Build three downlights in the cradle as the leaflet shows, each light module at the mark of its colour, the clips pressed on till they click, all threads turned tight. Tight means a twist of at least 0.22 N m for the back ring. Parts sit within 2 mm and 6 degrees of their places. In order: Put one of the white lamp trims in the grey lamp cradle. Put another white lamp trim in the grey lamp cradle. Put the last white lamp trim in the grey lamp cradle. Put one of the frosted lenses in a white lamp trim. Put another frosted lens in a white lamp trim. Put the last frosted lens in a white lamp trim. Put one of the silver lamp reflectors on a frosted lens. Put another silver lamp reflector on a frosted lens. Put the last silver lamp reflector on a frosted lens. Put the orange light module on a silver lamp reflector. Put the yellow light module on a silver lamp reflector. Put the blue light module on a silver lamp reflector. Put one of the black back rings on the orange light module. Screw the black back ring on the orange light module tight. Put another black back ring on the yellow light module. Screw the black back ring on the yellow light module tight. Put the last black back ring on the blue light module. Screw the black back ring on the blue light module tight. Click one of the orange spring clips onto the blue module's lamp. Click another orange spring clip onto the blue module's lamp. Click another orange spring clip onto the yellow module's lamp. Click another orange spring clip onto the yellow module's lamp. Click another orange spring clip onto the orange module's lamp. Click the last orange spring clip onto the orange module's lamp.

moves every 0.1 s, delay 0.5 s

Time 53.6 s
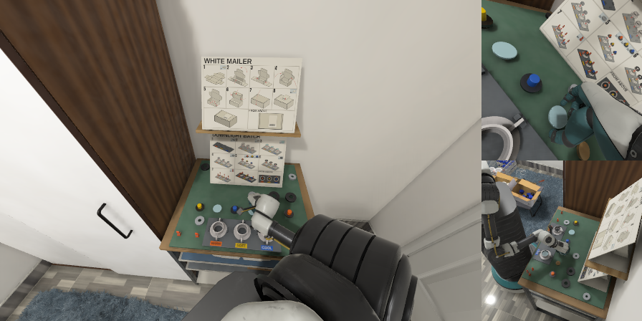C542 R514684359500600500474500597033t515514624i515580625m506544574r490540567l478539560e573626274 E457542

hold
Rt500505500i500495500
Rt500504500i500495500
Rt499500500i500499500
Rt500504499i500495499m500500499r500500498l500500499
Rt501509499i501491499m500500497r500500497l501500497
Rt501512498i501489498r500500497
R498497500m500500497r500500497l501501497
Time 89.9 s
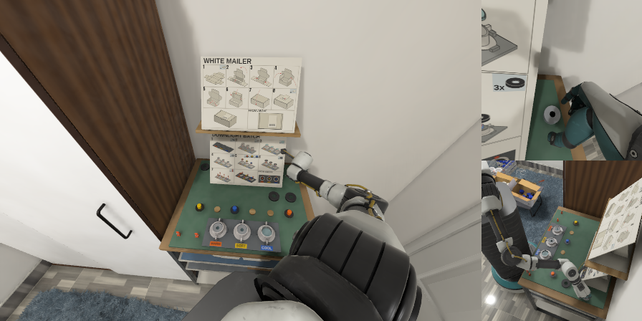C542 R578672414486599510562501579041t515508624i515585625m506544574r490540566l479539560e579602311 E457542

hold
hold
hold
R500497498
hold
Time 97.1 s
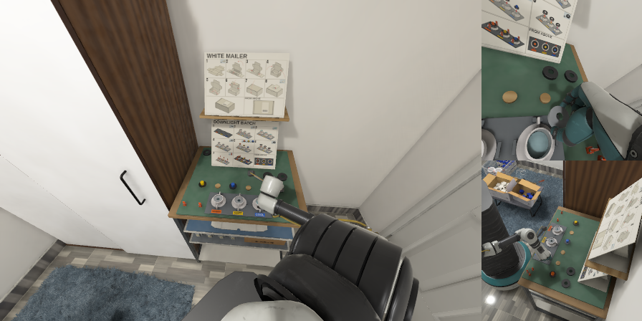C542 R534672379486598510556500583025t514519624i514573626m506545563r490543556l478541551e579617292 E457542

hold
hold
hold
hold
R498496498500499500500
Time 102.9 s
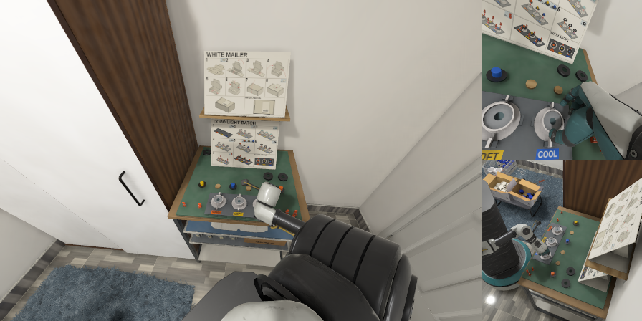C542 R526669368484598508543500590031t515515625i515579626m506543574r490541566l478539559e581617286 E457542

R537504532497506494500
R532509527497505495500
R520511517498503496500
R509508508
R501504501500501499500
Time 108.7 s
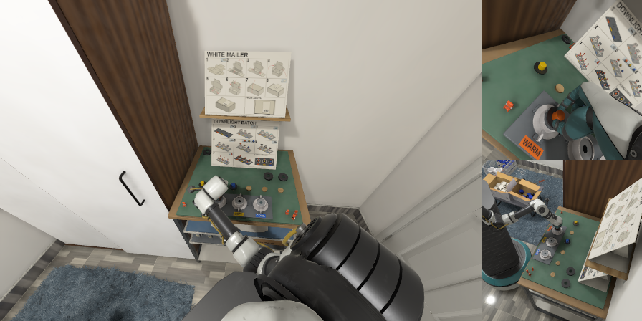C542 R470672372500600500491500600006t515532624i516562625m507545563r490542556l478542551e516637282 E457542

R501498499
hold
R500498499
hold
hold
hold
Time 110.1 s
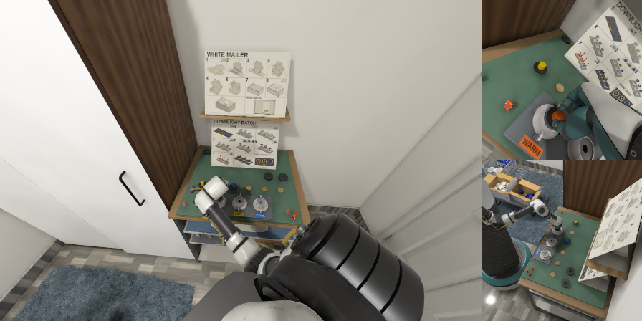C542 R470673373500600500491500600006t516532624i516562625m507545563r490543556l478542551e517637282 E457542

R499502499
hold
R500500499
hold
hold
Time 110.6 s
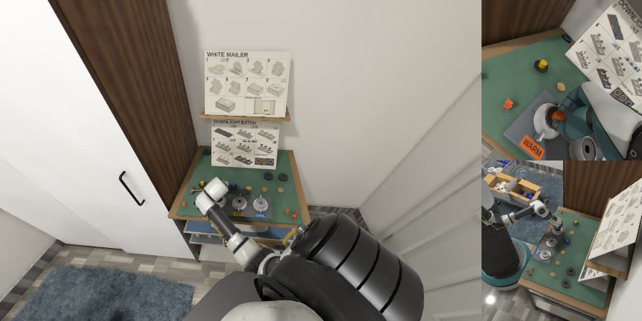C542 R470675373500600500491500600006t516532624i516562625m507545563r490543556l478542551e517637282 E457542

hold
Rt501510498i501490497
Rt499500500i500499500
Rt500498500i500502500
Rt500496500i500504500
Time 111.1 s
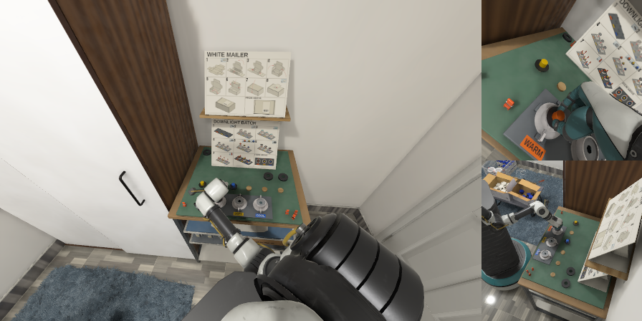C542 R470676373499600500491500600006t516532624i516561625m507545563r490543556l478542551e517637282 E457542

Rt500490500i500511500m500499503r500499502l500499501
Rt500487500i500516500m500500506r500500504l501497503
Rt499490500i499516500m500499507r500499504l500499504
Ri499506500m499500506l501499503
Ri499499500m499500505r500497504l501500505
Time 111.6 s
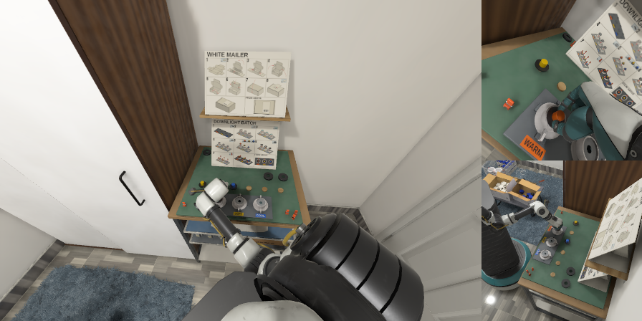C542 R470676373500600500491500600010t516529624i516564625m507545563r490543556l478542551e517637282 E457542

Rr500498504
R499494499m500500502r500499505l500500504
R499486499r500500502
R496480503r500500501
R490480509501498500500
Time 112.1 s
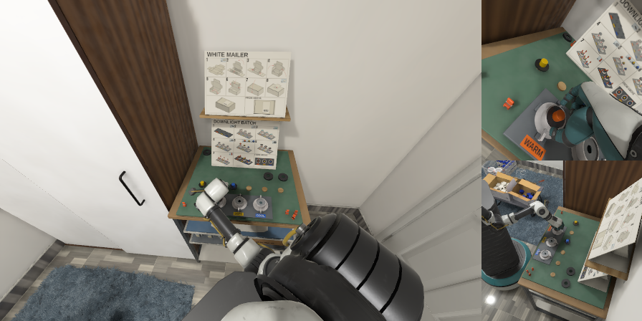C542 R470676373500600500491500600030t515516624i515579625m506544572r490541561l479539556e517637282 E457542

R481485520500496500500
R470491532500494499500
R463494540500494500500
R460497542500493500500
R462501540500493500500
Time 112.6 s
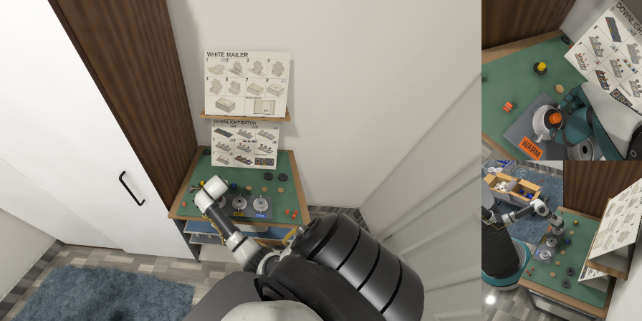C542 R469670374499600500490500599030t515516624i515578625m506544574r490540565l478539560e515637284 E457542

R465504537501494500500
R473507529501495500500
R483507517
R493506506501498501500
R498503500
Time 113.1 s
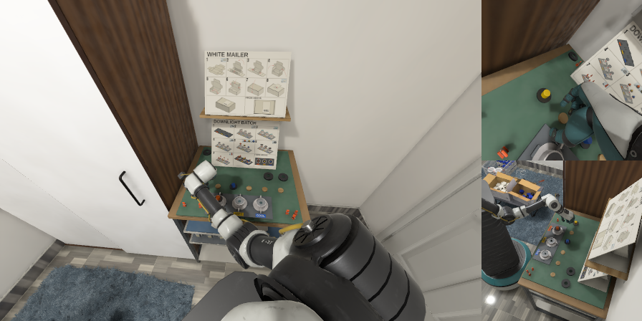C542 R450669394501600499478501598030t515516624i515578625m506544574r490540566l478539560e500625301 E457542

hold
hold
R500503499t500503500i500497500
R500509499t500505500i500495500
R500513498i500495500
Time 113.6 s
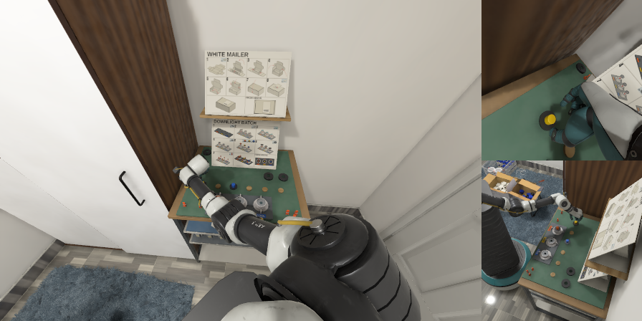C542 R444672401500600500474500597030t515516624i515578625m506544574r490540566l478539560e493616309 E457542

R500514498t500504500i500495500
R500512498t500504500i500495500
R500509499i500496500
R499505499t500501500i500499500
Rt500505499i500494499l501500499
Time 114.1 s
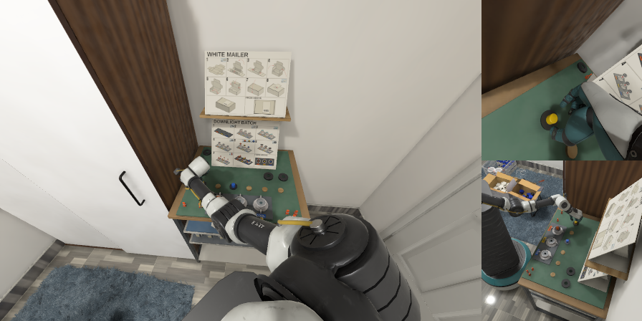C542 R444676401500600500474500597024t515520624i515574625m506544574r490540566l478539560e492615310 E457542

R500499498t500502500i500499500l501500500
Rt501507499i501493499m500500499l500500499
Rt500498500i500501500m500500501l500500501
Rt499499500i499502500m500500501
hold
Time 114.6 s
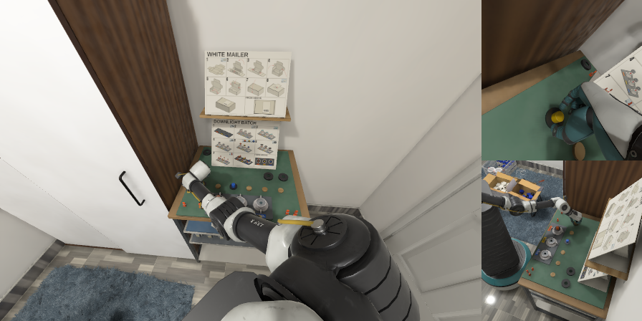C542 R444680401500600500474500597017t515524624i515568625m506544574r490540566l478539559e491614311 E457542

Rt500499501
hold
hold
hold
Rt500506500i500496501
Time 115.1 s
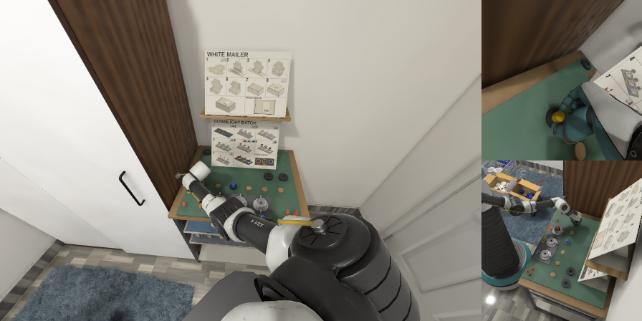C542 R444681401500600500474500597016t515525624i515568625m506544575r490540566l479539560e491614310 E457542

R501498498
Rt500506500i500494500
Rt500505500i501492500
Rt500501499i501496499
Rt501509497i502490497m500500498r500500499l500500499
R500498499t502518494i503483493m500500497r500500497l501500497
Rt502523492i503479492m500500497
R500496499m500500497r500500497l501500497
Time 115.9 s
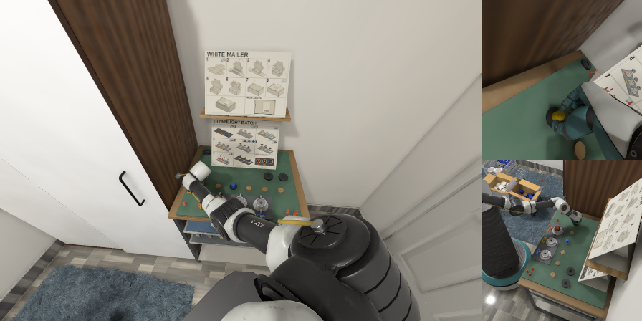C542 R444681401500600500474500597008t515530625i515563626m506544575r490540566l479539560e492615310 E457542

R501492498500501500500t502523492m500500497r500500497
R503486497t502522492m500500497l501500498
R512481492500502500500m500500497r500500497l500500498
R523479486500502500500
R535482478500503500500i504479492m500500497r500501497l500500498
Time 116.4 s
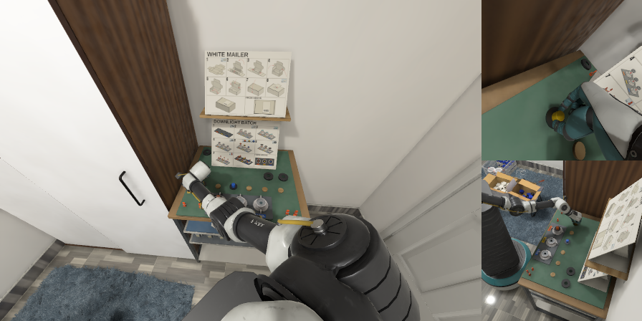C542 R444680401500600500474500597006t515531624i515561625m506544571r490540563l479539557e492615310 E457542

R543485473500504500500
R549490470500504499500m500500497l500501498
R549492470500504499500
R548495471500504500500m500501498r500501499
R549496471499505500500
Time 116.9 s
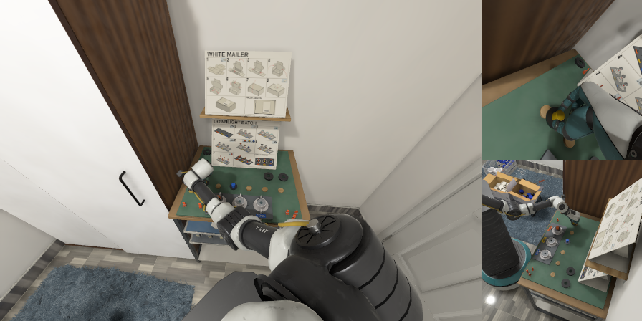C542 R452673397499600500477500597006t515532624i516561626m506544567r490540559l479540554e500624304 E457542

R550497471499505500500t503521493m500501499r500501499l500501499
R549497471500504500500
R545500473500504500500
R540502475500504499500r499502500
R527503483
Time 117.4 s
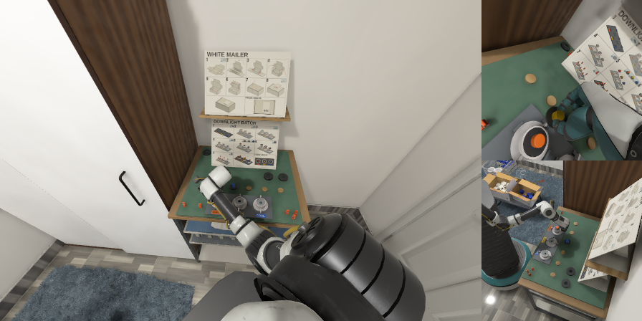C542 R476670383500600500485500599006t515532624i517561626m506545563r490541557l478540552e523635291 E457542

R512504492
R502503498499500500500
hold
hold
hold
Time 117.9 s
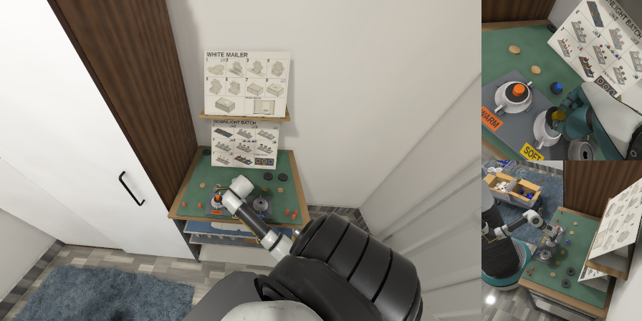C542 R497671370500600501491499600007t515532624i517561626m506545563r490543556l478541551e547636282 E457542

hold
hold
R499498500t504521492
R498499501
hold
hold
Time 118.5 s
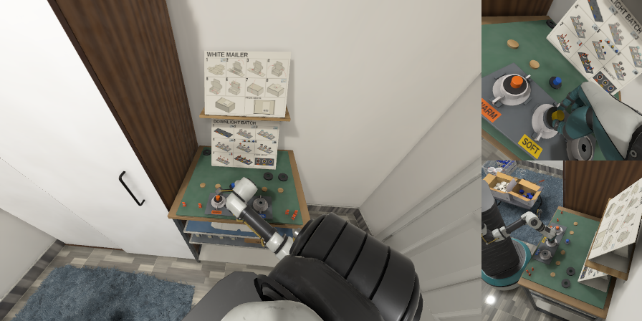C542 R498672370500600500491500600006t516532624i517561626m506545563r490543556l478541551e548636282 E457542

hold
hold
R500500498
R500501497
R500502498
R499503499
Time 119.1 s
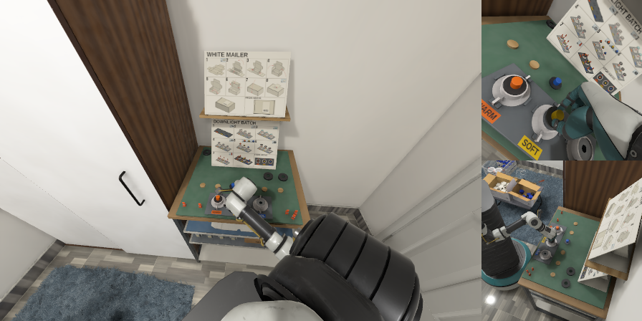C542 R498672370500600500491500600006t517532624i517561626m506545563r490543556l478541551e548636282 E457542

R499503499
R499503499
R499503499
R499503500
R499502500
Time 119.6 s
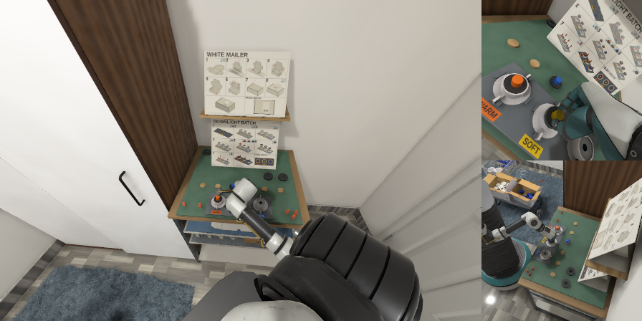C542 R498673370500600500491500600006t517532624i517561626m506545563r490543556l478541551e548636282 E457542

R499502499
hold
R499498499
hold
hold
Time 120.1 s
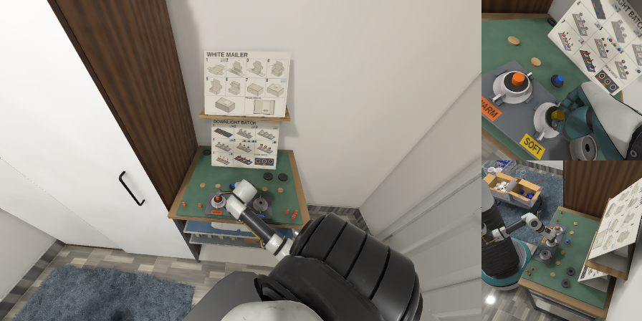C542 R498675370500600500491500600006t517532624i517561626m506545563r490543556l478541551e547636281 E457542

hold
hold
hold
Rt501511497i501487496
Rt500501500i500499500
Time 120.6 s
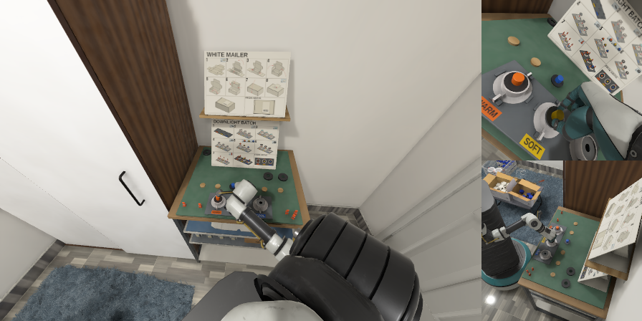C542 R498675370500600500491500600006t517532624i517562626m506545563r490543556l478541551e548636281 E457542

Rt500498500i500502500
Rt500496500i500504500
Rt500491500i500509499m500499502r500499502l500500501
Rt499486500i499515499m500498506r500498503l500500503
Ri499511499m500498507r501497504l500499503
Rt499494500i499505500m500499507r500497504l501498505
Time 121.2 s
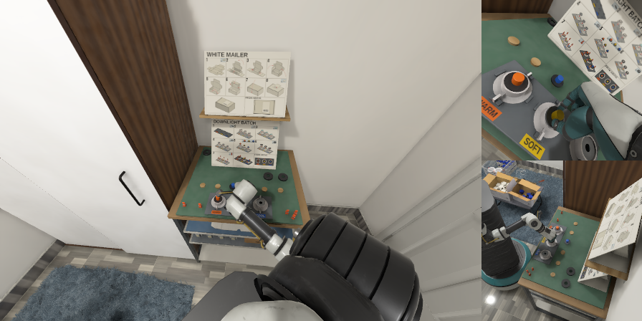C542 R498675370500600500491500600008t517531624i517563626m506545563r490543556l478541551e547636281 E457542

Rt499498500i499500500m500500505r500498504l501499503
Rr500500502l500500503
R499495499r500500502l500500502
R499488499m500500501r500500502
R498482505r500500502
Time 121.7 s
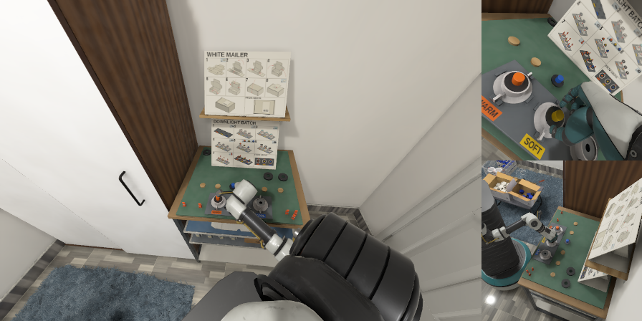C542 R498675370500600500491500600028t516517624i516578625m506543570r490540560l478541554e547636281 E457542

R494482516l501500501
R489486530r500501501
R484492544r500501501
R482498552l500499501
R482504552
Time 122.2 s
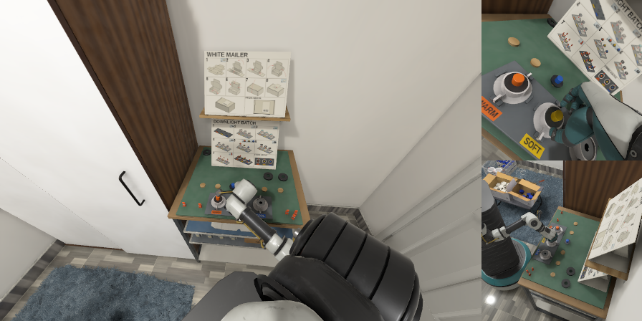C542 R498672370500600500491500600029t515516624i515577625m506543574r490539564l478540558e548636282 E457542

R485508541
R491508523
R496506509
R499503500
hold
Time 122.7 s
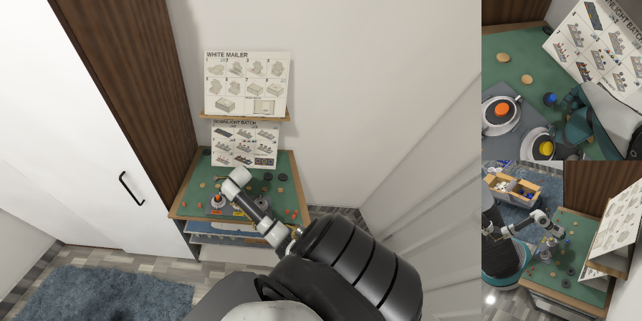C542 R492669388500600499491501600029t515516624i515577625m506543574r490540566l479539560e535632299 E457542

hold
hold
R500503499t500505500i500495500
R500508499
R501513499i500495500
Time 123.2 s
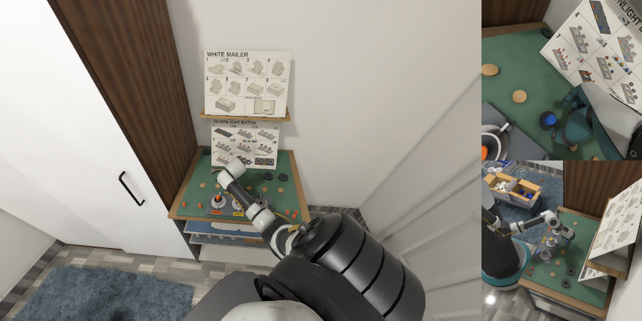C542 R489672397500600499491501600029t515516624i515577625m506543574r490540566l479539560e529630303 E457542

R500514499t500504500i500495500
R500513498
R500510498t500503500i500497500
R500505499i500497500
R500502499t500508498i501491498m500500498r500500498l500501498
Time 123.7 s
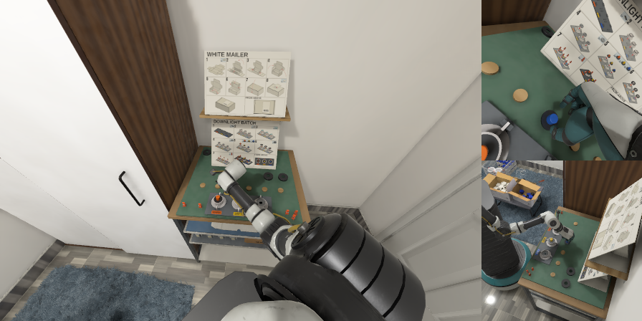C542 R489675397500600500491500600022t516520624i515573625m506543574r490540566l479539560e529631302 E457542

Rt499503499i500496499m500501500r499500500l500500499
Rt499500500i499503500m500500501r500500501
R499498499i499505501l501500501
Rt500498501
hold
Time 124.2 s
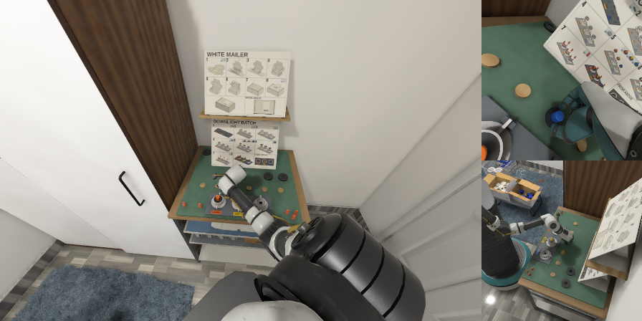C542 R489680397500600500491500600014t516526624i516566625m507543573r490540565l478539559e528631301 E457542

R500498499t500504500i500496500
Rt500505500
Rt500505500i500496500
Rt500504500i500496500
Rt500503500i500496500
Rt500502499
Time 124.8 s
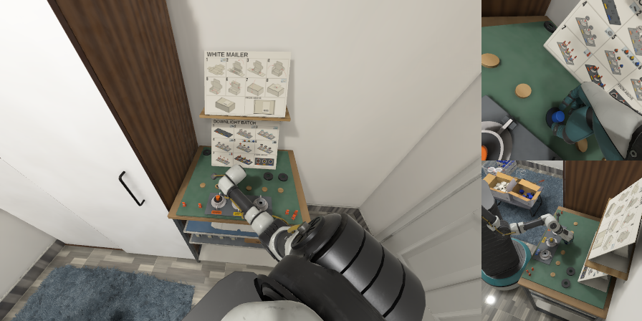C542 R489681397500600500491500600015t515525624i515568625m507543574r490540566l479539560e528631301 E457542

Rt501510497i502489497m500500498r500500498l500500498
Rt502518494i503482493m500500497r500500497
R500495499t502520493i503480492m500500497r500500497l500500497
R500489498500501500500t502521493i503480492m500500497r500500497
R505483494501503500500m500500497r500500497l501501498
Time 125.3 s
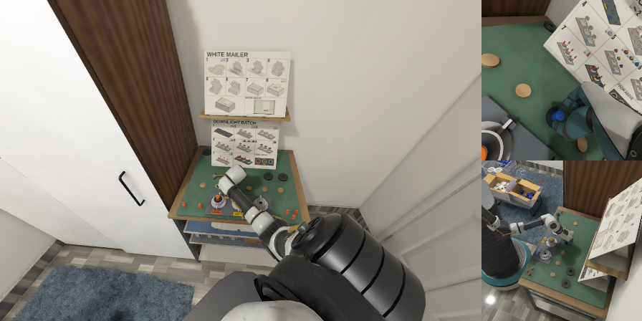C542 R489681397500600500491500600008t515530624i515563626m507543574r490540566l479539560e528631301 E457542

R514479487501505500500m500500497r500500497l501501498
R525480479500507500500m500500497r500500497l500501498
R534482472500509500500
R539488467500511500500m500500497r500501497l500500498
R542491465500511500500
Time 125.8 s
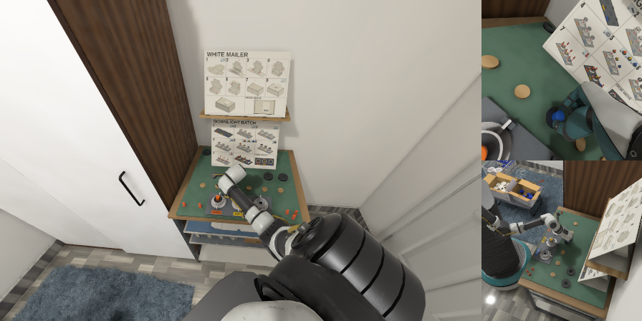C542 R489677397500600500493500600006t515531624i515561625m507543570r490540562l479540556e529631301 E457542

R542494465499511500500m500500497l500501498
R542496465499511500500m500501498r499501498
R539498467499510500500
R536501470500509499500
R526503478500507499500m500501499r500502499l500500499
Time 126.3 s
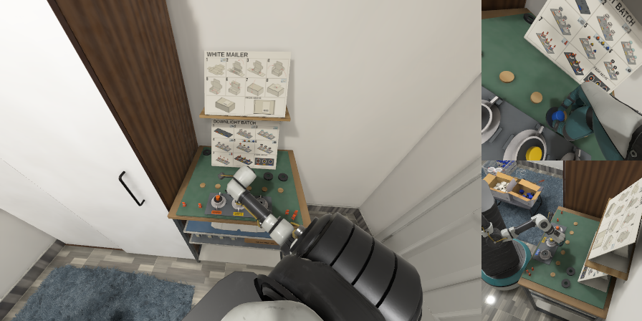C542 R505671384500600501509499600006t515531624i515561625m507544566r490541558l479540553e549632293 E457542

R513504488
R503503496
hold
R499500500499501500500
hold
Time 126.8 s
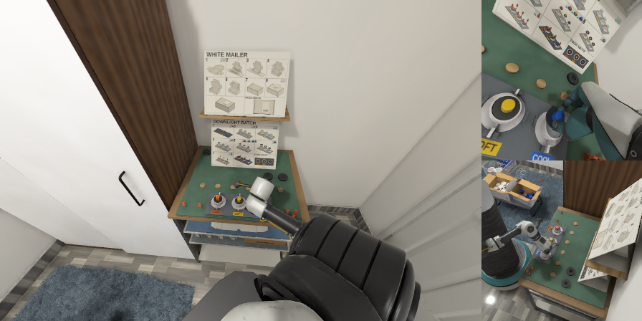C542 R524671369500600501525499597006t515531624i515561625m507545563r490542556l478542551e573624285 E457542

R499498500500500500500
hold
R498500500
R498501500
R498502500
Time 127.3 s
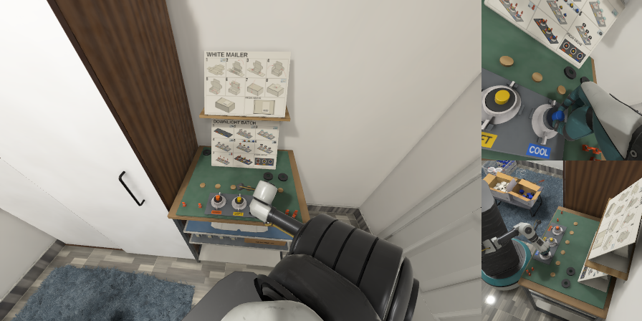C542 R525672368500600500526500597007t515531624i515561625m507545563r490543555l478542551e574623284 E457542

R499502500
R499503499
R499504499
R499504499
R499503500
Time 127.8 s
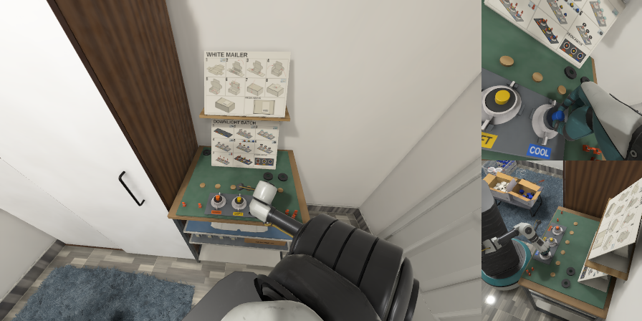C542 R525672368500600500526500597007t515531624i515561625m507545563r490543555l478542551e574624284 E457542

R499502500
R499501500
R499501500
hold
hold
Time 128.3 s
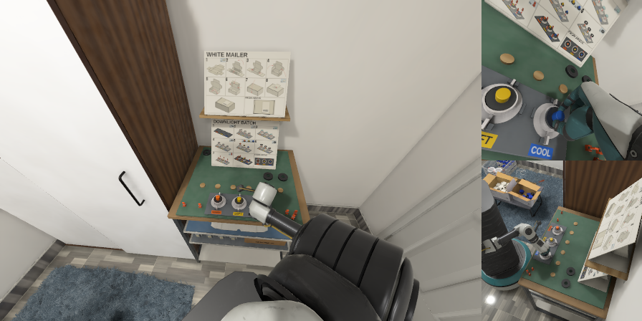C542 R525675368500600500526500597007t515531624i515561625m507545563r490543555l478542551e573625283 E457542

Rt502516495i503486495
Rt501506499i501495499
Rt500499500i500501500
Rt500497500i499503500
Rt500495500i500505500
Rt500483500i500517500m500498503r500498504l501499504
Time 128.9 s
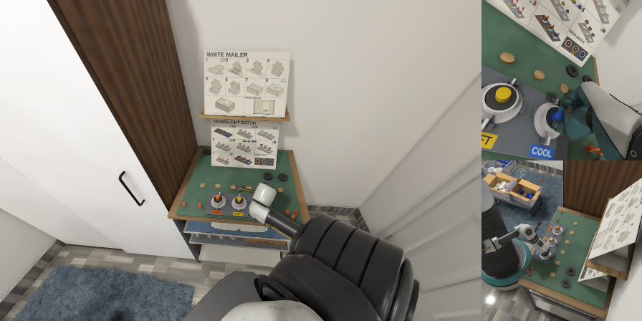C542 R525676368500600500526500597007t515531624i515561625m507545563r490543555l478542551e572625283 E457542

Rt500473500i500527500m500499504l500499503
Rt500478500m499499508r500498507l501498505
Rm499499507r500499504l500499503
Rm500500506r500500504l500500503
Rr500500502l500500503
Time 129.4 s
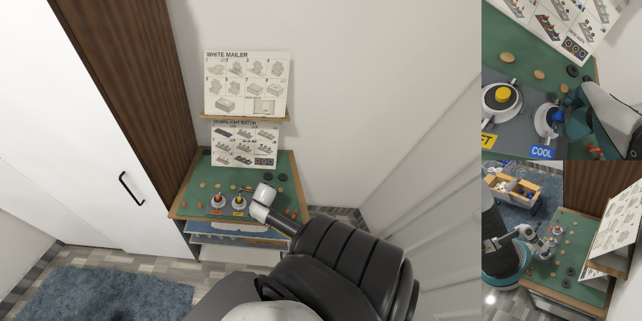C542 R525676368500600500526500597014t515527624i515566625m507545563r490543556l478541551e572625283 E457542

Rr500500502l501500502
R499497500m500500501r500500502
R499490499l501500501
R500482501r500499501
R505478507
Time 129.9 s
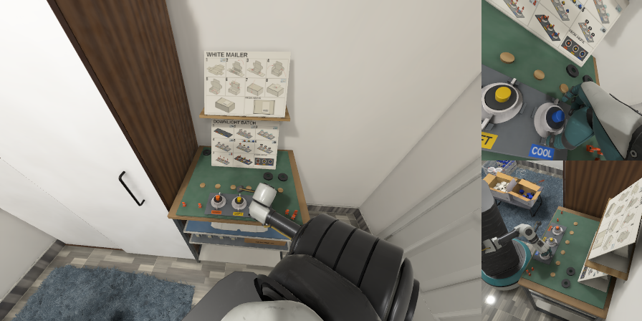C542 R525676368500600500526500597051t515502624i515591625m506543573r490541563l478540557e572625283 E457542

R512479516
R522484529
R531489540
R536494546
R536496546
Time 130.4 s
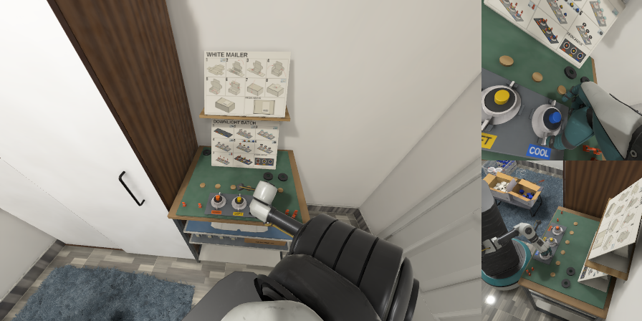C542 R527669370500600500526500597051t515501624i515591625m507544574r490540566l479539559e576621286 E457542

R536497546
R535498545
R536500545
R535502545
R534507542
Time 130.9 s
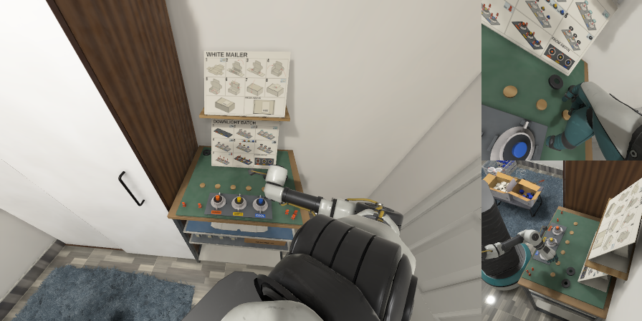C542 R542666389500600499526501597051t515501624i515591625m507544574r490540566l479539559e587600303 E457542

R529512536
R519514523
R507512510
R500507501
hold
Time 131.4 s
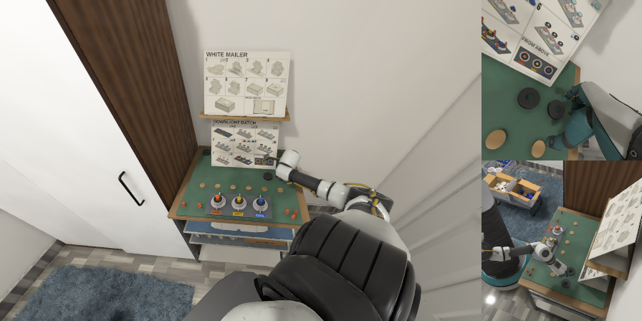C542 R559667410499600499526501597051t515501624i515591625m507544574r490540566l479539559e580601311 E457542

hold
hold
hold
R499505499t500504500i500496500
R499513499t500505500i500494500
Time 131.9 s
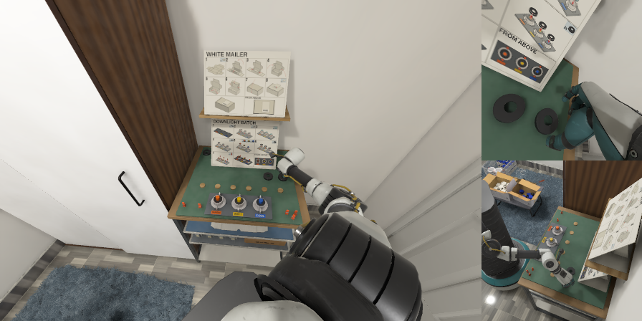C542 R564672416500600500526500597051t515501624i515591625m507544574r490540566l479539559e572607314 E457542

R498520499t500504500i500497500
R498521499t500506500i500494500
R499519499t500501500i500501500
R499514499t500499500
R499508499
R499504498
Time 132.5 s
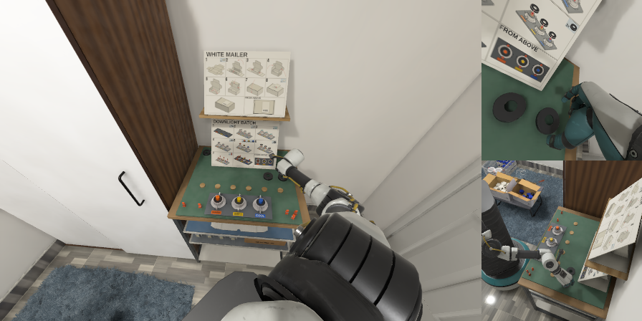C542 R564676416500600500526500597045t515505624i515587625m507544574r490540566l479539559e568610314 E457542

hold
hold
hold
hold
hold
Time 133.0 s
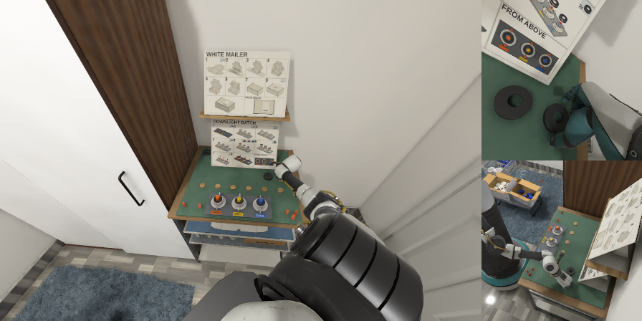C542 R564684417500600500526500597044t515506624i515587625m507544574r490540566l479539559e562613314 E457542

R500497498
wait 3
Rt500504500i500495500
hold
Rt500504500i500495500
Rt500504500i500495500
